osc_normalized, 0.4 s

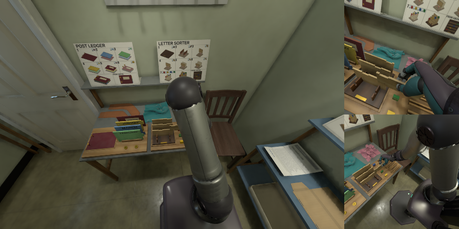R 507 37 199, 8 41 -91, 100 1 9, 2, tips 15 38 125, 24 56 126, 6 55 125, -10 41 60, -21 41 54. Base. Camera 21 147 867, 66 -6 -75, -9 -100 0

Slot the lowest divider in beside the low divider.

[-0.083, 0.546, -0.076, 0.009, -0.059, 0.000, 1.00, 0.000, 0.000, 0.000, 0.000, 0.000, 0.000, 0.000, 0.000, 0.000, 0.000, 0.000, 0.000, 0.000, 0.000, 0.000, 0.000, 0.000, 0.000]
